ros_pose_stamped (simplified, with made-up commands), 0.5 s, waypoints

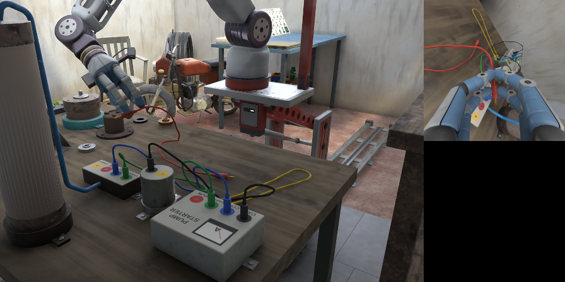R 890 82 163, 7 83 -56, 54 44 71, 0, tips 18 -5 146, 18 8 147, -18 12 146, -18 -12 146. Camera 1405 703 395, -73 -57 -38, -61 80 -1
pose: {position: {x: 0.8898, y: 0.0822, z: 0.1630}, orientation: {x: -0.266, y: -0.842, z: -0.457, w: 0.104}}
gripper: {position: 0.0000}
thumb: {thumb_x: 0.0181, thumb_y: -0.0048, thumb_z: 0.1457}
index: {index_x: 0.0184, index_y: 0.0078, index_z: 0.1469}
middle: {middle_x: -0.0184, middle_y: 0.0123, middle_z: 0.1464}
ring: {ring_x: -0.0184, ring_y: -0.0118, ring_z: 0.1464}

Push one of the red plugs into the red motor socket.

pose: {position: {x: 0.9201, y: 0.0834, z: 0.1661}, orientation: {x: -0.412, y: -0.729, z: -0.536, w: 0.106}}
thumb: {thumb_x: 0.0181, thumb_y: -0.0024, thumb_z: 0.1446}
index: {index_x: 0.0184, index_y: 0.0038, index_z: 0.1449}
middle: {middle_x: -0.0184, middle_y: 0.0087, middle_z: 0.1451}
ring: {ring_x: -0.0184, ring_y: -0.0076, ring_z: 0.1450}
